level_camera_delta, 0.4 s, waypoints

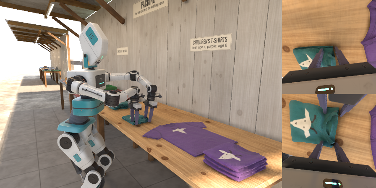R -52 479 1456, -2 99 17, 56 15 -82, 50. L 54 480 1530, -14 99 10, 55 16 -82, 50. Base. Camera 506, 0 18 98, 100 0 0

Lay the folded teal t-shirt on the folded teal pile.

R500506500 L500507500 B500500500
